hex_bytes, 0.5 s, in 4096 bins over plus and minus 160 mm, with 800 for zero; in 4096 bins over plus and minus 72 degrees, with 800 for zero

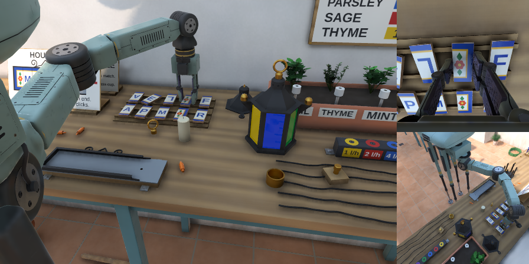R -50 449 904, 0 100 0, 97 0 -24, 34. Base. Camera 482, -2 55 83, 100 3 0

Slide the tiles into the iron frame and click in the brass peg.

7E48026CB7FC811863CBE800800800
